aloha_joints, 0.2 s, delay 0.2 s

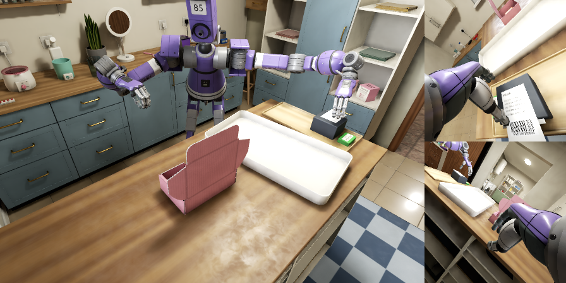R joints 82 53 -10 96 102 -85 -34, 539 -251 162, 18 33 -93, 43 82 38, 30, tips 15 25 124, 21 69 125, 4 69 126, -12 70 121. L joints 122 78 -59 48 100 -87 -65, 483 626 134, 8 14 -99, -84 54 0, 96, tips 15 10 124, 21 -103 125, 4 -104 125, -13 -104 122. Torso joints 301. Base. Camera 1499 48 685, -80 0 -60, -2 100 3
[2.121, 1.365, -1.021, 0.837, 1.738, -1.515, -1.137, 1.00, 0.015, 0.010, 0.124, 0.021, -0.103, 0.125, 0.004, -0.104, 0.125, -0.013, -0.104, 0.122, 1.439, 0.919, -0.177, 1.667, 1.780, -1.488, -0.586, 0.31, 0.015, 0.025, 0.124, 0.021, 0.069, 0.125, 0.004, 0.069, 0.126, -0.012, 0.070, 0.121, 0.301, 0.000, 0.000, 0.000]

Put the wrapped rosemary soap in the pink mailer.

[2.121, 1.364, -1.021, 0.832, 1.738, -1.516, -1.140, 1.00, 0.015, 0.010, 0.123, 0.021, -0.103, 0.124, 0.004, -0.104, 0.125, -0.013, -0.105, 0.122, 1.442, 0.918, -0.179, 1.668, 1.779, -1.489, -0.584, 0.31, 0.015, 0.025, 0.124, 0.021, 0.069, 0.125, 0.004, 0.070, 0.126, -0.012, 0.071, 0.121, 0.301, -0.030, 0.060, -0.084]
